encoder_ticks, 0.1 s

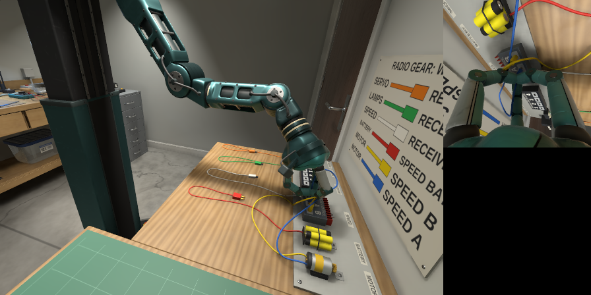R joints 18 30 63 -32 -49 -117, 628 -217 55, 34 -3 -94, -41 89 -18, 0, tips 0 -7 137, 5 3 136, -7 4 137. Torso joints 776. Base. Camera 457 -636 353, -12 90 -42, 99 15 5
2258,2389,2761,1683,1493,722,0,0,-7,137,5,3,136,-7,4,137,776,0,0,2048

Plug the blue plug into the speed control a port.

2259,2392,2741,1677,1506,732,0,0,3,130,-8,-4,125,7,-5,125,776,0,0,2048
